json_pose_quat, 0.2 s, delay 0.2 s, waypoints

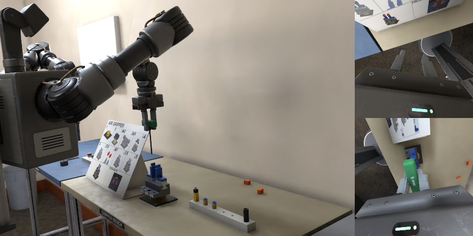R 458 -169 282, 1 0 -100, 97 -24 1, 21. L 369 183 227, 0 0 -100, -71 -70 0, 44. Base. Camera -523 -1140 500, 76 64 -14, 64 -77 -7
{"right": {"position": [0.458, -0.169, 0.282], "rotation": [0.001, 0.787, 0.617, 0.004], "gripper": 0.021}, "left": {"position": [0.369, 0.183, 0.227], "rotation": [0.000, 0.923, -0.384, -0.001], "gripper": 0.044}, "base": [0.000, 0.000, 0.000]}

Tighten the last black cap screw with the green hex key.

{"right": {"position": [0.456, -0.188, 0.296], "rotation": [0.000, 0.448, 0.894, 0.002], "gripper": 0.000}, "left": {"position": [0.370, 0.183, 0.227], "rotation": [-0.001, 0.922, -0.387, 0.000]}}
